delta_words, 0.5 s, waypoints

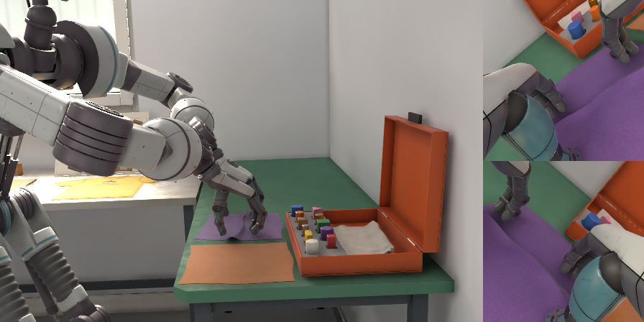R -26 436 1374, 0 100 -1, 98 0 19, 64, tips 22 16 153, 30 100 154, 6 100 155. L -25 435 1545, 1 100 0, -99 1 16, 64, tips 21 -16 153, 30 -101 154, 6 -100 154. Camera 461, -1 18 98, 100 4 0

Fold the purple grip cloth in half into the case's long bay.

R down 7 open 1t499499500i500500500m500500499 L down 6 close 1t500500500i500500500m500500500
